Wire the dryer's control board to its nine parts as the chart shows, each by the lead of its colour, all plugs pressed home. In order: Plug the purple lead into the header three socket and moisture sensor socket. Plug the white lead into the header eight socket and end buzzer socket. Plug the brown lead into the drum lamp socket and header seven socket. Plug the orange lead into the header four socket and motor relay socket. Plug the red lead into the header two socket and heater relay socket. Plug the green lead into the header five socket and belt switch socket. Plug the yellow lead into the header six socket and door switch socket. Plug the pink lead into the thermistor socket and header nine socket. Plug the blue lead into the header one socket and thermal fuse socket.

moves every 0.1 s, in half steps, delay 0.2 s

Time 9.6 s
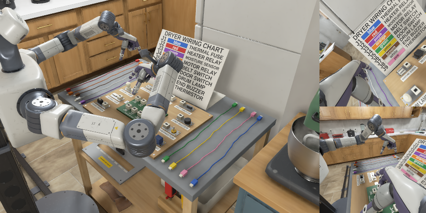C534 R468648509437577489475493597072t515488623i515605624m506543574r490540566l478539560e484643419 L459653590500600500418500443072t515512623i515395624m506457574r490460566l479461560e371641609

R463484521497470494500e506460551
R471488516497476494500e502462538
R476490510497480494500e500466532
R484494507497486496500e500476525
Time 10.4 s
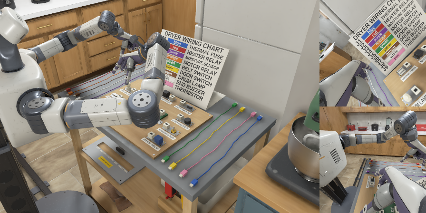C534 R455643515452581467443500582072t515488623i515605624m506543574r490540566l478539560e486630436 L459653590500600500418500443072t515512623i515395624m506457574r490460566l479461560e371641609

hold
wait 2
L500498500503504499500t500494502i500512502
L497498501504510500500t500488502i500517502
L497496501508518498500t500489501i500516501
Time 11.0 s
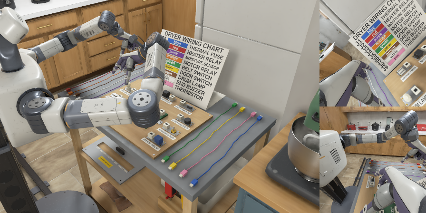C534 R455643515452581467443500582072t515488623i515605624m506543574r490540566l478539560e486629436 L459653590500600500418500443072t515512623i515395624m506457574r490460566l479461560e371641609

L496494503511524497500t500489500i500511500
L495492502515530497500t500491499i500511500
L494492503517534498500t500490500i500512500
L495492502518538496500t500489500i500511500
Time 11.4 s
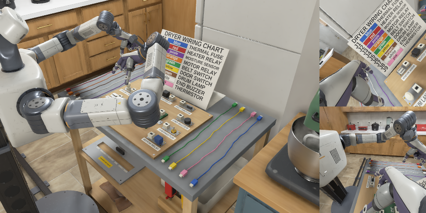C534 R455643515452581467443500582072t515488623i515605624m506543574r490540566l478539560e486629436 L459652591501600505413504451050t515500625i515413625m506457574r490460566l479461560e369641610

L494492503516536495500t500489500i500512500
L494492503515536497500t500490500i500511500
L494494503517536498500t500491500i500506500
L494494503517536498500t500490500i500505500
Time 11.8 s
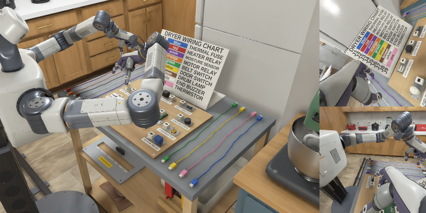C534 R455643515452581467443500582072t515488623i515605624m506543574r490540566l478539560e486629436 L458651591506599516404510475030t515487625i515427626m506457574r490460566l479461560e365641612

L492494502518536496500t500490500
L492492502516536495500t500492498i501512497m500500499r500500499l500500499
L494492503516536495500t500496500i500501500m500499500r499500500
L493492505517536498500
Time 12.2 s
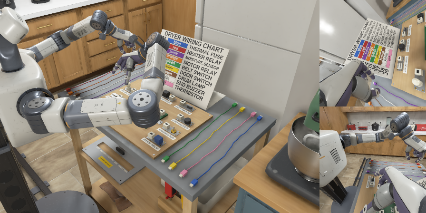C534 R455643515452581467443500582072t515488623i515605624m506543574r490540566l478539560e486629436 L457649592512596525401513500015t515475625i515435626m506457574r490460566l479461560e360642613

L493494505517536498500m500500501
L493494505517536498500e476496505
L494494503516538495500r501500500
L492492502516536495500
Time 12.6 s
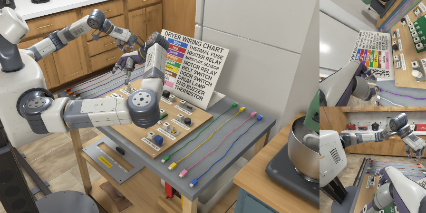C534 R455643515452581467443500582072t515488623i515605624m506543574r490540566l478539560e486629436 L456648593521592532404513526010t515471625i516436626m506456574r490460566l479461559e355643614

L491494504517536498500
L493492505517536498500l500500501
L494492506518538496500
L493492505516538495500
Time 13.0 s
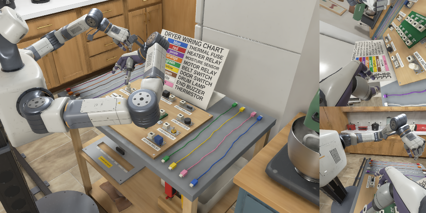C534 R455643515452581467443500582072t515488623i515605624m506543574r490540566l478539560e486629436 L455646594532588536414511550010t515471625i516436626m506456575r491460566l479461559e351642615

L492494507517536498500
L493494505515534497500
L494494506515530497500
L495496504510522499500
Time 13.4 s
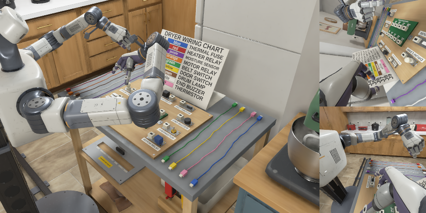C534 R455643515452581467443500582072t515488623i515605624m506543574r490540566l478539560e486629436 L454644595543582537429506571010t515471625i516436626m506456575r491460566l479461560e349643616

L496496503507514499500
hold
hold
L500500500500500500500
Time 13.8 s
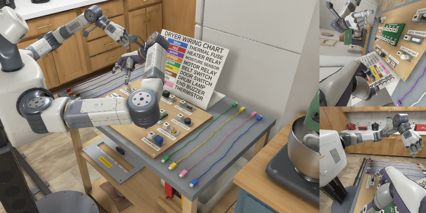C534 R455643515452581467443500582072t515488623i515605624m506543574r490540566l478539560e486629436 L453643596550579535442500581010t515471625i516436626m506456575r491460566l479461560e348644616

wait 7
R490504506499498502500t500511502i500483502 L501510503
R477510512 L503520506501500498500
R456520526499494502500t500513501i500485501 L506538515504498497500
R438528537497494501500t500510500i500490500 L507554520506496494500
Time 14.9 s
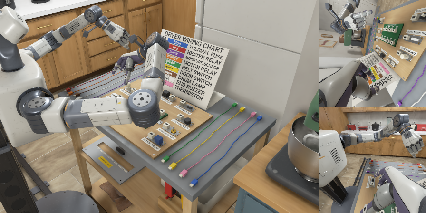C534 R454644516452581466442500582061t515493624i515596626m506543574r490540566l478539560e486629436 L453644596550579536442500582010t515471625i516436626m506456575r491460566l479461560e348644616

R422536546496492503500t500509500i500489500e499510550 L509570525507494492500
R413540550498490503500t500510500i500489500e497510558 L513580530508494491500e473530499
R409542552498490503500t500510500i500489500e494512568 L522580538508492491500
R408542554498490503500t500509500i500488500e491516573 L531574543508492491500
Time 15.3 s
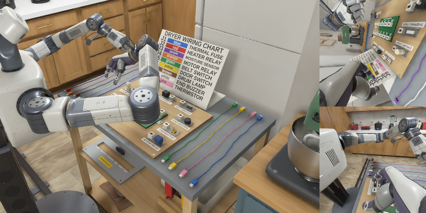C534 R442650523452579462439501579041t515506625i515580626m506543574r490540566l478539560e486631443 L455655600552575540440499580010t515471625i516436626m506456575r491460566l479461560e345649615

R408542554498492503500t500509500i500489500e488516576 L543562549508492491500
R407544551498492503500t500509499i500493499 L552554554508494491500
R414546548498492503500t500510499i500496499 L557548557508494491500
R422552546498492503500t500501499i500497499 L561544559508492491500
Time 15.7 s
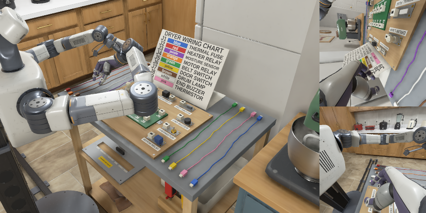C534 R424658533453578458433500575023t515518625i515567626m506543574r490540566l478539560e484634457 L461668609554570546436499577010t515471625i516436626m506456575r491460566l479461560e343654615

R435560539t500508498i501488497m500500499r500501499l501501499 L561544559508492491500
R446570532t500503500i499500500m500500501r500501500l501500500e481530547 L559544558508494491500
R458574527i499502501e485532531 L557546555507494492500
R464578523500500500500t500501501r500500501e484536528 L552546550506496494500
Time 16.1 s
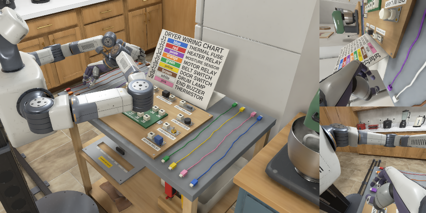C534 R409668541454576454430500571011t515525623i516559624m506543573r490540565l479539559e480640471 L473677621556565552432500574010t515471625i516436626m506456575r491460566l479461560e351659613

R468576521t500504499i500496499e485540523 L545544543
R472568517t501518495i503482494m500500497r500500498l500500498e486532522 L535538536
R479550513t500501500i500502500m500500499r499500500l500500499 L523526524501498498500
R486530508r500500501 L515516515
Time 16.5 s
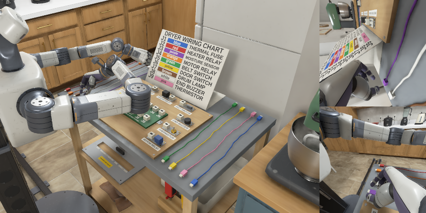C534 R402683546454576454430501571008t515529623i516561625m506543575r490540566l479539560e477646477 L483686631557561555431500572010t515471625i516436626m506456575r491460566l479461560e360663609

R494514503m500500501r500500501l500500501 L508506507
Rm500500501
Rt500499501
hold
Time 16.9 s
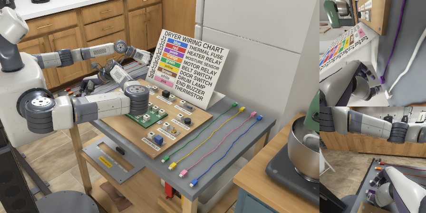C534 R400689547454576454430501571009t515529624i515564625m506543574r490540566l479539559e475650480 L485689633557561555430500572010t515471625i516436626m506456575r491460566l479461560e364664608

hold
R501506503 L498506499
R501512503502498501500 L498514499501502498500
R501520503 L499520497
R501524503 L498524499504502497500
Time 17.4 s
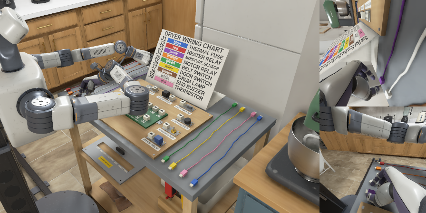C534 R400689547454576454430500571010t515529625i515564625m506544574r490540566l479539560e475650480 L485690633557561555430500572010t515471625i516436626m506456575r491460566l479461560e364665608

R499524502501500498500 L501522498
R499520502 L500520500
R498514499 L500514500
R500510500 L500512500
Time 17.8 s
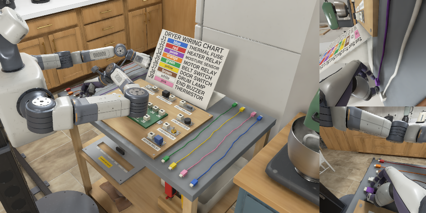C534 R400694548455577455429500571010t515529625i515564625m506544574r490540566l479539560e474653480 L485694633558559556431500573010t515471625i516436626m506456575r491460566l479461560e363667607

hold
hold
R498506499t498500499
Li499499500
Rt497500500
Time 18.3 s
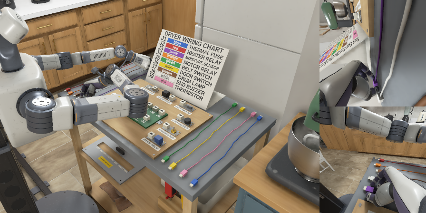C534 R400695548455577455429500571010t517529624i516564625m506544574r490540566l479539560e474654480 L485695633559559556431500572010t515471625i515436626m506456575r491460566l479461560e363668607

Rt498501500 L500502500i499498499
R501502498t499507499i501495499m500500499r500500499l500500499 L500498500
R501500498t499513497i501489497m500500497r500500497l501500497
Rt500515496i502487496 Lt501499499i500499500
Rt498496501i499504501m500500501r500500501l500500501 Li500500501
Rt498494501i499506501l500500502
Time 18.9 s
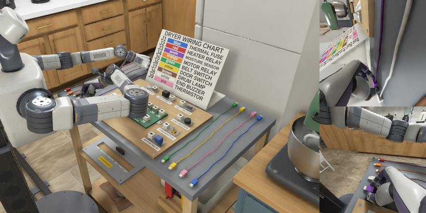C534 R400695548455577455429500571004t517533624i516561624m506544573r490540565l479539558e474654480 L485695633558559556431500573011t515471625i515435625m506456575r491460566l479461560e363668607

Rt498493501i498506501 Lt500501500
Rt499497501i500499501 Lt500497501i501506500
R500500500t499499500
Ri501495500 Li501507500
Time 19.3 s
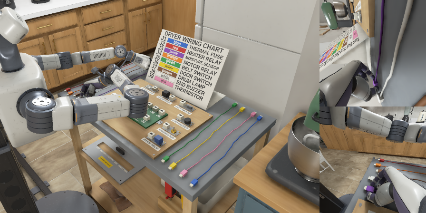C534 R400695548455577455429500571009t516530624i515565625m506544574r490540566l479539559e474654480 L485695633558559556431500573010t515470624i515435626m506457575r491460566l479461560e363668607

Ri500493500 Lt500495500i500506500
Ri500494500 Lt500496499i500504499m500500499l500500499
Ri501494500 Lt501491497i501508497m500500497r499500498l500500498
Rt500501500i501497499 Lt501486495i502512494r500500497l501500497
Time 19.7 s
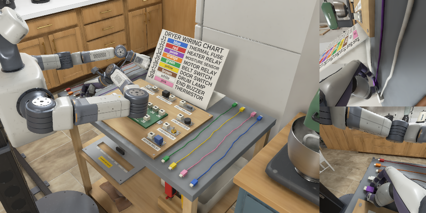C534 R400695548455577455429500571007t515530624i516561626m506544574r490540566l479539559e474654480 L485695633559559556431500573005t515469625i516440626m506457575r491460566l479461560e363668607

Rt500506499i501493498m500500499r500500499 Li502513495m500500497
Rt501512497i502489496m500500497r500500497l500500498 Lt501486496i502514496m500500497r500500497l501499497
Rt501514496i502487495l501500497 Lm500500497r500500497
Rt501512497i502490496m500500497r500500497 Li502514495m500500497l500500498
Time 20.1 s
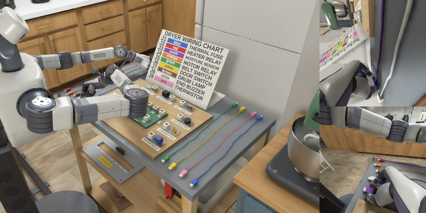C534 R400695548455577455429500571006t515529624i516557626m506544574r490540566l479539559e474654480 L485695633558559556431500573003t515467624i516441625m506456572r490460563l479461557e363668607

Rt500508498i500493498m500500497r500500497l501501497 Lm500500497r500500497l500500498
Rt500507498i500494498m500500497r500500497
Rm500500497r500500497l500501498 Lm500500497r500499497l500499498
Rt500506499m500500497r500501498
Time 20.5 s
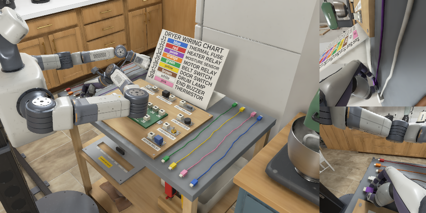C534 R400695548455577455429500571005t516530624i517557626m506544570r490540562l479539556e474654480 L485695633558559556431500573003t515467624i516442626m506456568r491460560l479460555e363668607

Rl500501499 Lm500500497l500499498
Lm500500497r499499499
hold
R500494500 L500494500
